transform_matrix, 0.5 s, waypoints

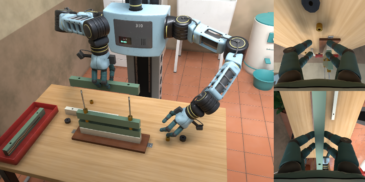R 519 5 304, -1 1 -100, -100 0 1, 16, tips 18 -16 130, 19 16 130, -19 16 130, -19 -16 130. L 473 242 76, 0 -67 -74, 100 0 0, 36, tips 19 26 131, 19 -26 131, -19 -26 131, -19 26 131. Base. Camera 1229 346 839, -77 -23 -60, -26 96 -4
right matrix: -0.002 -1.000 -0.010 0.519 -1.000 0.002 0.010 0.005 -0.010 0.010 -1.000 0.304; gripper: 0.016; thumb: 0.018 -0.016 0.130; index: 0.019 0.016 0.130; middle: -0.019 0.016 0.130; ring: -0.019 -0.016 0.130
left matrix: 0.001 1.000 -0.004 0.473 0.744 -0.003 -0.668 0.242 -0.668 -0.003 -0.744 0.076; gripper: 0.036; thumb: 0.019 0.026 0.131; index: 0.019 -0.026 0.131; middle: -0.019 -0.026 0.131; ring: -0.019 0.026 0.131
base: 0.000 0.000 0.000

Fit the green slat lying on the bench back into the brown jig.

right matrix: 0.004 -1.000 -0.005 0.522 -1.000 -0.004 0.004 0.004 -0.004 0.005 -1.000 0.292; gripper: 0.001; thumb: 0.018 0.001 0.122; index: 0.019 -0.012 0.115; middle: -0.019 -0.012 0.115; ring: -0.019 0.012 0.115
left matrix: -0.002 1.000 0.002 0.473 0.740 0.003 -0.672 0.241 -0.672 0.000 -0.740 0.076; thumb: 0.019 0.027 0.131; index: 0.019 -0.027 0.131; middle: -0.019 -0.025 0.131
